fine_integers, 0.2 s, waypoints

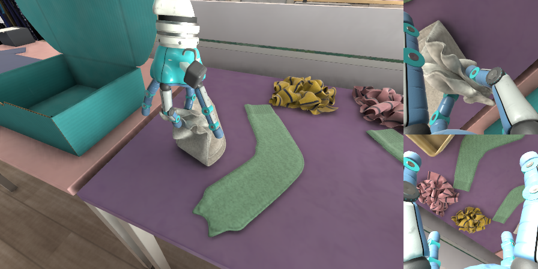R 477 -345 1174, 0 0 -100, 0 100 0, 126, tips 0 -73 123, 72 0 123, 0 72 123, -72 0 123. L 376 167 892, -18 0 -98, -98 7 18, 5, tips 0 1 122, 80 0 120, 0 -17 121, -75 0 122. Base. Head 22 42. Camera 154 31 1090, 69 28 -67, 37 -93 0
47666,-34510,117397,-15,31394,-20,12610,0,-7258,12321,7240,0,12327,0,7240,12327,-7241,0,12326,37579,16692,89198,20480,-22061,-1862,536,0,139,12217,8027,0,12043,0,-1737,12056,-7545,0,12155,0,0,0,3817,7318

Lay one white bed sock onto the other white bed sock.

47649,-34515,117400,-15,31400,-17,12610,0,-7253,12323,7235,0,12329,0,7235,12329,-7235,0,12329,39052,16310,89372,20481,-21644,-2271,0,0,-2020,10452,8422,0,11739,0,1143,10152,-7511,0,12170,-1,0,0,3812,7311
